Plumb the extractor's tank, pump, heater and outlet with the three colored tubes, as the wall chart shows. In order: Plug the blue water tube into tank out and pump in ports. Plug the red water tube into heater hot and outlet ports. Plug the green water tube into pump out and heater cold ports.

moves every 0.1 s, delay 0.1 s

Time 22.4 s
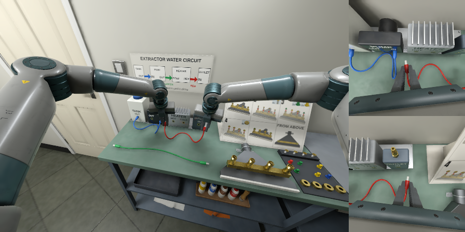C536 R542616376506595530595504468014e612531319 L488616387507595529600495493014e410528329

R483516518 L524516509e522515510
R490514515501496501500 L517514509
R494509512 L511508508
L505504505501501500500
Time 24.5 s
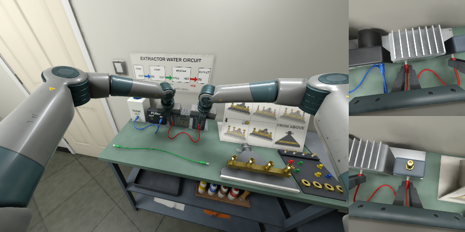C536 R538622387501595530598505481014e607537323 L497622396511595528598495481014e420535333

R500499501
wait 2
R500499503 L500499503
R501499505 L501499505
R502499508 L501499508
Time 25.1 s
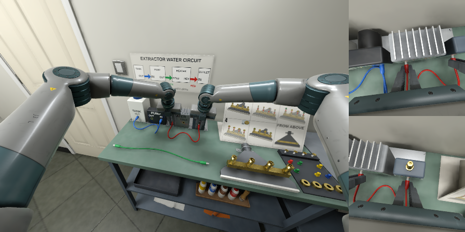C536 R538622388501595530598505480014e607537323 L497622396511595528598495481014e420535334

R502499509 L501499510
R502499510 L501499510
R502499511 L502500511
R502499511 L502500511
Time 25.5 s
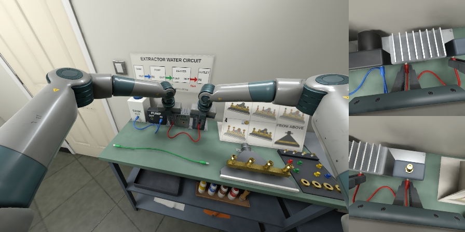C536 R538622390501596529598505481014e606538325 L497622398511596527598495481014e421536335

L501500509
R501500504 L500500504
R500499499 L499500499
R499499498 L499500497
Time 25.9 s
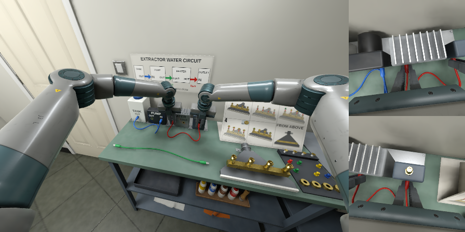C536 R538622391501596529598505480014e606538325 L498622399511596527598495480014e422537335

R499499497 L499500496
R499499497
hold
L499499497
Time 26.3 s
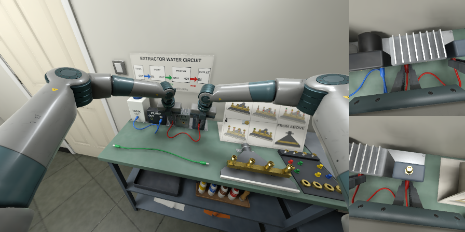C536 R538622390501595530598505480014e606537323 L497622398511595529598495481014e421536333

hold
hold
R499499497500500500523 L499499497500500500523
hold
hold
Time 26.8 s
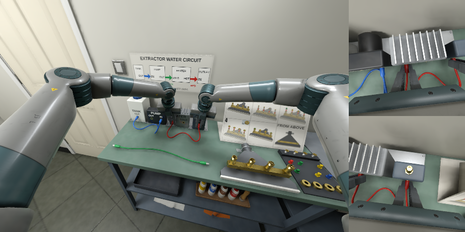C536 R538622389501595530598505480022e606537323 L497622397511595529598495481028e420536333

L499499499
R500495498 L499495498
R500487495e498491499 L497487495
R499479488500504500500 L491479490500497500500
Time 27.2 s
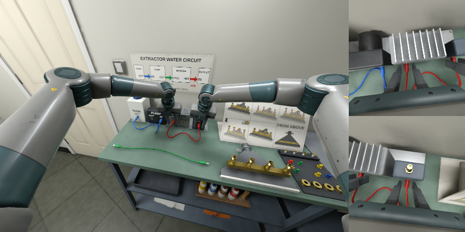C536 R538621389501595530598505480037e606537323 L497622397511595529598495481037e420536333

R498474479500509499500 L480475484500491500500
R496478469500517499500 L467478477500483500500
R494486462499525499500 L454486473499476501500e472478486
R493494456499531499500 L445493470499470501500e469479484
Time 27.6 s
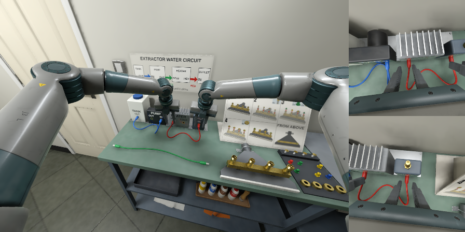C536 R537615384504595530596505473037e606532322 L493616393509595530599495488037e415530331

R493498454499534499500 L440498468499467501500
R493499452499535499500 L438500467499465501500
R493500451499535499500 L437500467499465502500
R493500451499535499500 L437500466499464502500
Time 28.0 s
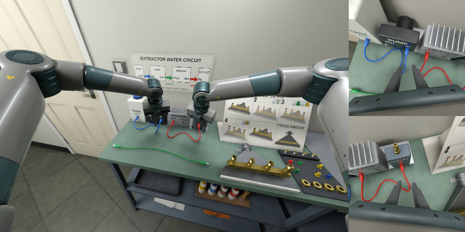C536 R536614370514595526581504442037e602527322 L475614384498595530598495522037e405524325

R493500450499536499500e478490506 L437500466499464501500e469491482
R492500450498536499500e478491505 L437500466498464501500e468492481
R492500450498536499500e479492505 L437500465498465501500e468493480
R492501450498536500500e481494504 L438501465498465501500e468496479
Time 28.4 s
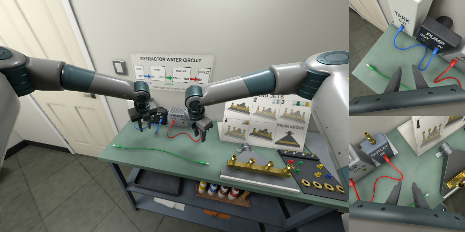C536 R533614355524595518553503415037e596524324 L455614374486595526582496557037e394520319

R492501451499536500500 L439501464498465501500
R494504455499536500500 L442503466498465501500
R497508463498536500500 L448506470498465501500e469514484
R500514473498533500500 L458512477498467501500e475521491
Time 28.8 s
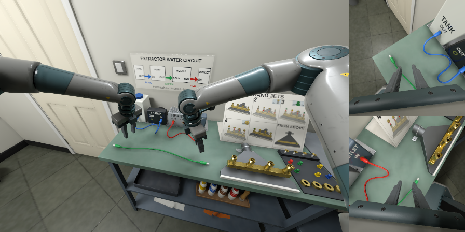C536 R531615340529596507517502401037e591521325 L436615363477596518555498583037e383519312

R503517484498528500500 L471517485499472501500e485523499
R504517491499520500500 L482518492499480501500
R504513495500512500500 L491514496499488501500
R504508497500506500500 L496509497
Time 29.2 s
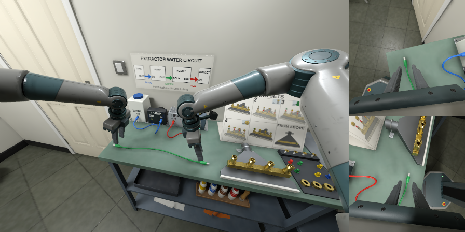C536 R531619334529596495485500401037e590524326 L425620358473596508526499597037e376525309

R503504498
hold
hold
hold
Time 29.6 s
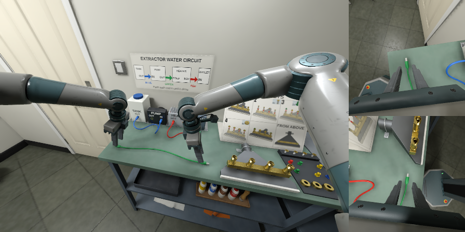C536 R532622333529596494479500402037e590526327 L424622357472596506521500598037e376527310

hold
hold
R501499499
R502499499 L502499499
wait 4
